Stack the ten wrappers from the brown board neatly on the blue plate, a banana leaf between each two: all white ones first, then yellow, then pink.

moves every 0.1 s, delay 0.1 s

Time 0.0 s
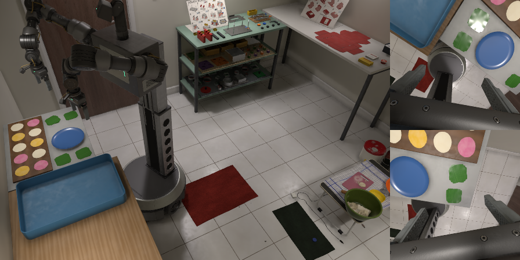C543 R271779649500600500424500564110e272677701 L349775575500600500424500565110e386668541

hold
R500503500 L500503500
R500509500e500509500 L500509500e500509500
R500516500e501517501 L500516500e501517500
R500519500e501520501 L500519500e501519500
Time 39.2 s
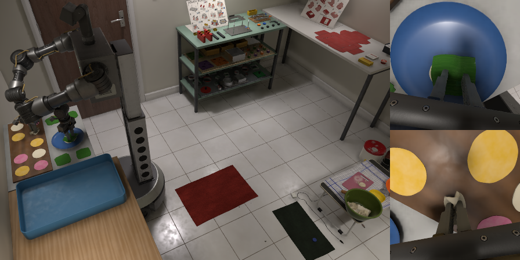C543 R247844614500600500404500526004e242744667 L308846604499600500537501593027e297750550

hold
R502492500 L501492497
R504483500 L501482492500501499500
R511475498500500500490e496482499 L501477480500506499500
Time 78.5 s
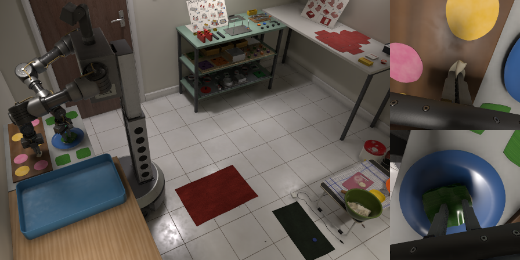C543 R304844600500600500465501406028e262746632 L270844567500600500590500544003e302737531

R496482511 L503481503500501500490e498484498
R493478524499505500500 L508472508500507500500e497475498
R491480537500509500500 L516469515499513499500
R488486548500511500500e477490529 L523473524499516499500
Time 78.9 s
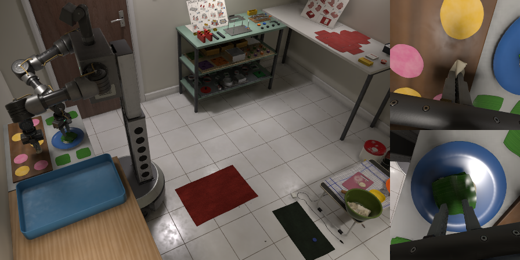C543 R302837607500600500461500408028e258742636 L273836569500600500593500538003e301731530

R486492552500511500500 L528479530500517500500
R486497553500511500500 L532488532500517500500
R486500553501511500500 L533494533500517500500
R487503553501511500500 L533499534500517499500
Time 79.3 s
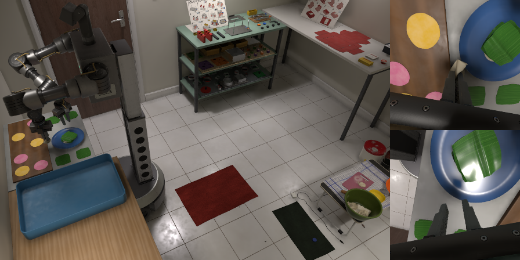C543 R297834629500600499446500416028e247740650 L285828582499600500599501514003e299724533

R487504553500511500500 L533501534500516499500
R487505550500511500500 L532503532500516499500e489504527
R489505545501511500500 L528504529500517500500
R492504535501511500500e493502539 L522504522500517500500
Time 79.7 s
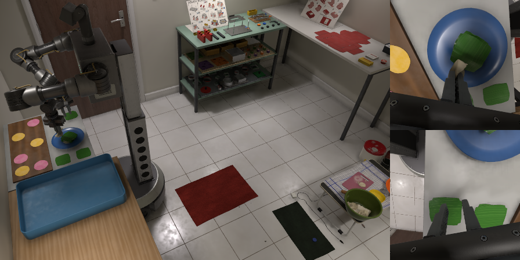C543 R291836651500600500433500426028e240743672 L299829596500600499599500489003e295726543

R494503524500511500500e496499529 L516503515500515500500
R497502512e498500517 L509502507501510499500
R499501503
hold
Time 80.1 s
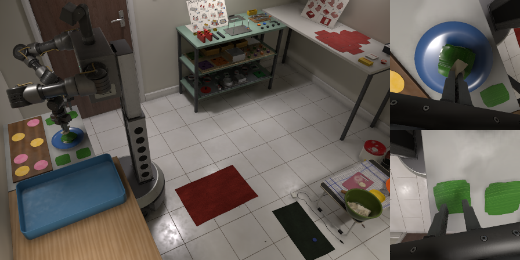C543 R289837660500600500425500434028e238743685 L305830602500600500596500472003e292728551

hold
hold
hold
R499508500500501500500 L500510500
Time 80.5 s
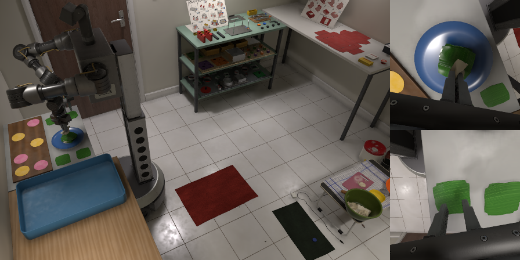C543 R289837660500600500425500434028e238743685 L304830601501600500596500472003e293728551

R499515499 L500520500
R499518500500501500500 L500525500
R499516500 L499522500500500501500
R500513500 L500518500
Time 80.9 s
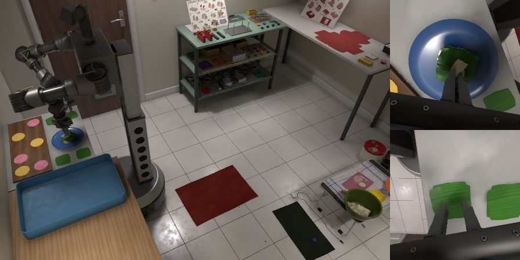C543 R289844659500600500424500435028e240749688 L304839601500600500596500472003e294736551

R500509500 L501513500500500501510
R501507500 L501510500500500500508
R500505500 L501508500
R500503500 L500505500
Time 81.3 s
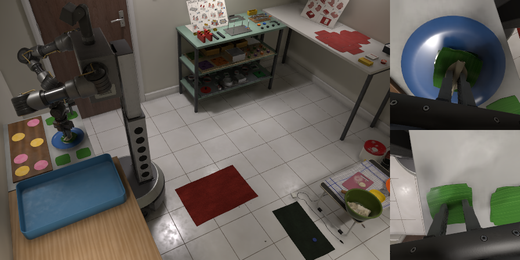C543 R289847659500600500424500435028e241751690 L305844601500600500596500472011e294740551

hold
hold
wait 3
R499502500500500500490 L499502500500500500536
R499502501500500500490
